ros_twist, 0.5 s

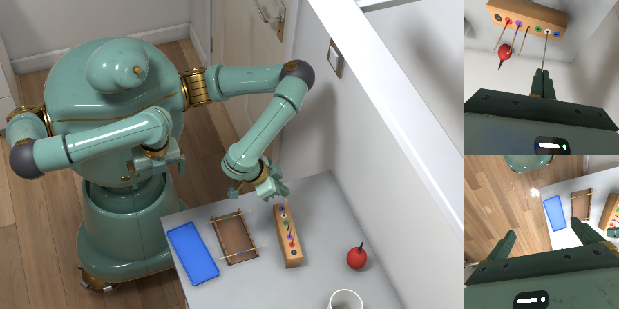R 410 43 287, 0 0 -100, 0 100 0, 110. L 488 365 185, 9 61 -79, -99 15 -1, 1. Camera 1357 -126 1649, -56 22 -80, 33 94 3

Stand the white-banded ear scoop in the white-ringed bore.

right_twist: {linear: {x: 0.000, y: 0.000, z: 0.000}, angular: {x: 0.00, y: 0.00, z: 0.00}}
right_gripper: {position: 0.110}
left_twist: {linear: {x: 0.000, y: -0.001, z: -0.057}, angular: {x: 0.00, y: 0.00, z: 0.00}}
left_gripper: {position: 0.000}
